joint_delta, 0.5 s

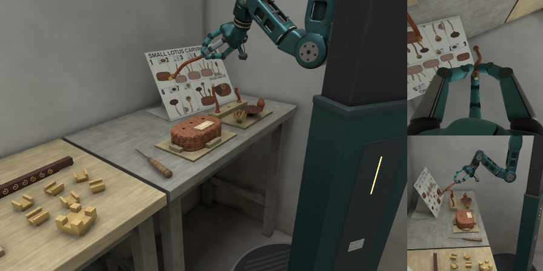R joints -29 -4 134 -10 -104 -50, 405 217 284, 49 66 -57, -11 69 71, 9, tips 0 -12 152, 11 7 152, -12 7 152. Torso joints 834. Base. Camera -581 535 443, 87 -27 -42, -30 -95 -1

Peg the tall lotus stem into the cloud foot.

R404564487380497121491t500505498i493496496m508495496 B500500500
